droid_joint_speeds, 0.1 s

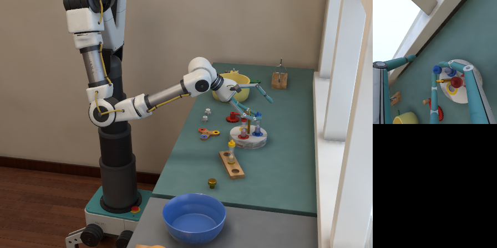R joints 10 16 -9 108 -152 66 -10, 627 -79 115, 69 33 -64, -58 -27 -77, 53, tips 0 -63 199, 17 8 200, -16 7 200. Torso joints 501. Base. Camera 814 -1703 927, -24 85 -47, 96 27 -1

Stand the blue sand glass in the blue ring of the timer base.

[0.00, 0.00, 0.00, 0.00, 0.00, 0.00, 0.00, 0.78, 0.000, 0.000, 0.000, 0.000, 0.000, 0.000, 0.000, 0.000, 0.000, 0.000, 0.000, 0.000, 0.00]
